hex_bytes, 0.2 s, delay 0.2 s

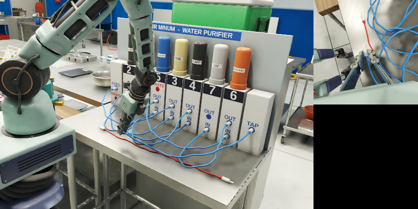R -116 494 989, -32 91 28, 65 0 76, 13. Base. Camera 563, 2 36 93, 100 -5 0

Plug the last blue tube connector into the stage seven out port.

8078E967372E7F59A3FFF800800800
